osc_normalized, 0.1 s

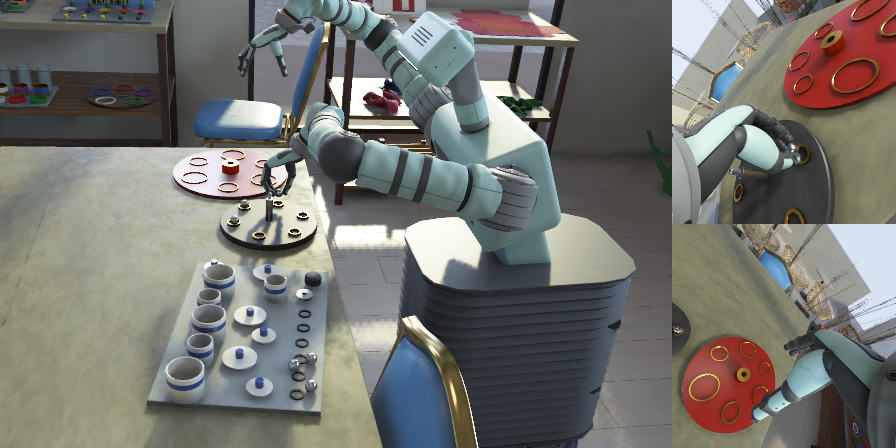R 556 -335 274, 0 0 -100, 100 0 0, 81, tips 13 -10 103, 18 89 104, 3 90 105. L 529 -149 54, -1 0 -100, -99 15 1, 14, tips 13 -25 105, 18 -52 105, 4 -51 105. Base. Camera 675 1303 765, -17 -86 -48, -99 16 7

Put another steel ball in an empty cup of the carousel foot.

[0.000, 0.000, 0.000, 0.000, 0.000, 0.000, -1.00, 0.000, 0.000, 0.000, 0.000, 0.000, 0.000, 0.000, 0.000, 0.000, 0.003, 0.003, -0.033, 0.000, 0.000, 0.000, 1.00, 0.000, 0.000, 0.000, 0.000, 0.000, 0.000, 0.000, 0.000, 0.000, 0.000, 0.000, 0.000]
